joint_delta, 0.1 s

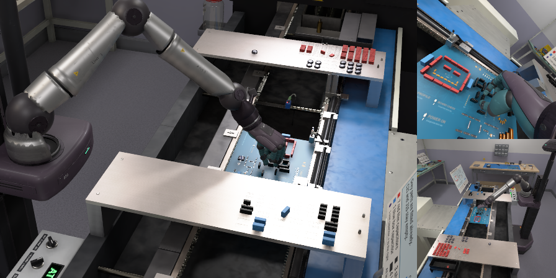R joints -51 57 -26 80 -16 17 59, 622 311 163, 3 -1 -100, 100 -6 3, 5, tips 15 32 124, 16 60 125, 7 44 66, -10 42 59, -22 41 54. Torso joints 744. Base. Camera 826 -1076 1196, -22 79 -57, 96 28 1

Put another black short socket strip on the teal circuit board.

R498500499501500500502495t500506499i501495499m500500500r500500500l500500500
